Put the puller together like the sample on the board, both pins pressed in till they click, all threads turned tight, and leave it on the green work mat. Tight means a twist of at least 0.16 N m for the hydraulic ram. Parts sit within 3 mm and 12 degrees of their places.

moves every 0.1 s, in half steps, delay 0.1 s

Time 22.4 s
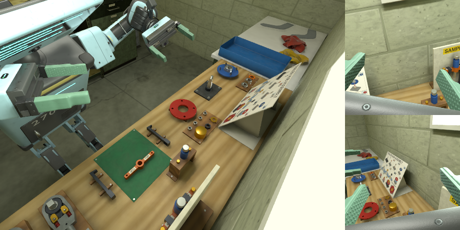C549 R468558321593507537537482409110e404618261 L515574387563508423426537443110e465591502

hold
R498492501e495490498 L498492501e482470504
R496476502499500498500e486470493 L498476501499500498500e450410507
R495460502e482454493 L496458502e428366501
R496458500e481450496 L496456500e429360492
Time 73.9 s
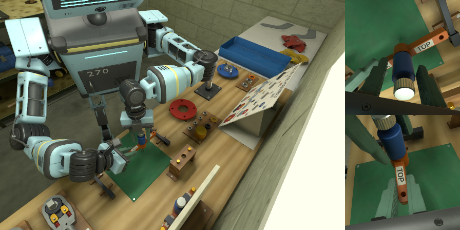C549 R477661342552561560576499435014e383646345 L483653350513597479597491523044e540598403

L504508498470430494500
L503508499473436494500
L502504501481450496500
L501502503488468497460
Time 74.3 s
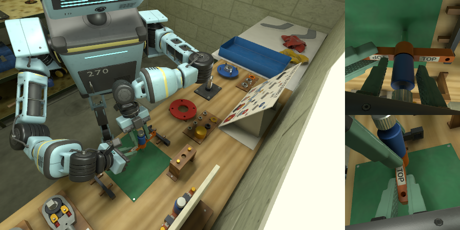C549 R477661342552561560576499435014e383646345 L484654349531590470573497568044e536599400

L502502501494484498460
L500500500498496499460
L500500500500500500470
hold
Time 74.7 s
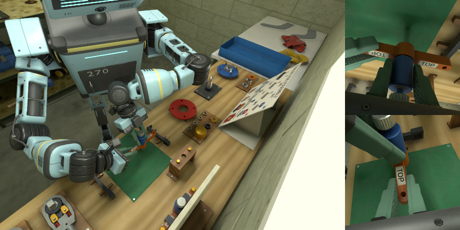C549 R476661342552561560576499434014e383646345 L484654350535589470566499575030e535600399

hold
R500500500500500500518
hold
hold
hold
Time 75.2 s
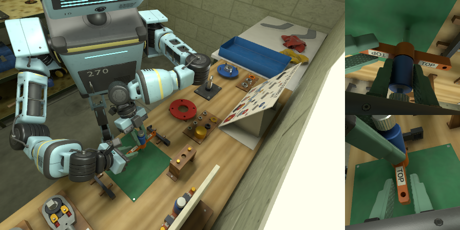C549 R477661342552561560576499434032e383646345 L484654350535589470566500575030e535600399

R495494494
R484484484500502500500
R472476474499512502500 L500498500
R463474465501524503500 L500496500
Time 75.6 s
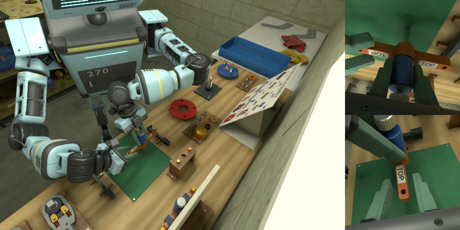C549 R474658340553561559574499433032e379645344 L484654350535589470566500575030e535600399

R459478465501538503500 L500486500502498501500
R456484468501552503500 L501470498501494503500
R457488471499560504500 L502452494502486508500e499464502
R457490471499562504500 L503438492505474513500e496446502
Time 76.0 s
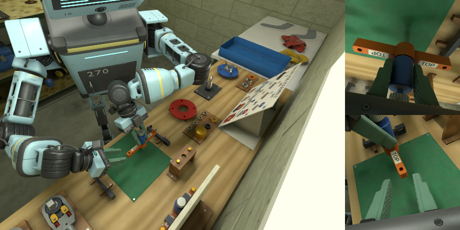C549 R465654332568563539549501413032e362646346 L485651349534590472563500578030e535596399

R457492471501562503500 L505432489509464516500e492442502
R456500472501562503500 L506436487509458518500e491444503
R458504476499562504500 L509436487508456520500e496456507
R460510480499562504500e454508529 L509434487507454522500e497460508
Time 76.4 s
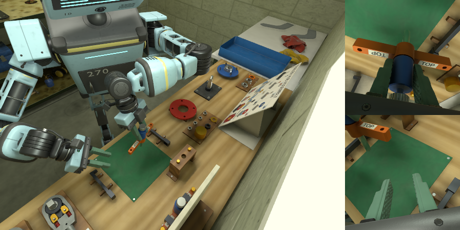C549 R455653326576565503503501400032e346646352 L486637347527595488538501592030e533585400

R461516483501562503500e466518528 L509434487506454523500e499460509
R458520484501562503500e478522526 L509438487503454524500e503470509
R462518481501560503500 L508434488500454524500e507478512
R467522480501556503500 L508436491499454523500e508484510
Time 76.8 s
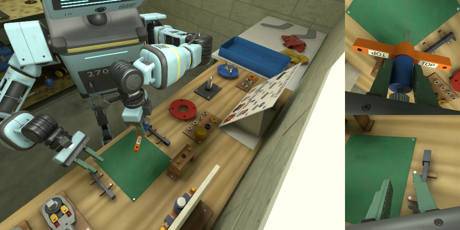C549 R447656322568567469458501409032e341650357 L488624344512599499503501600030e533579402

R483528479501544503500 L508440491497456522500e511486512
R502534475501526503500 L507442490497458522500e512484515
R514532476499514502500 L506448492496464519500e512484515
R514528483 L503466495497474512500e509490511
